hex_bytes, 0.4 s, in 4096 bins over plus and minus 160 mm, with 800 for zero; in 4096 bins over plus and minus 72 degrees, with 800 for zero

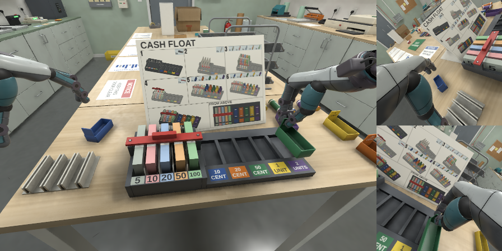R 269 263 358, -7 100 3, -15 -4 99, 0, tips 21 49 153, 29 66 155, 6 68 154. L -311 219 302, 0 100 0, -39 0 -92, 119, tips 21 30 142, 30 -146 143, 6 -147 144. Base. Head -7 39. Camera 372, 0 62 78, 100 0 0

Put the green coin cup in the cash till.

BEB92E89C7BC85581BFFF800800800800800800800800800800800800800800800000800800800800800800800800800800800800800800
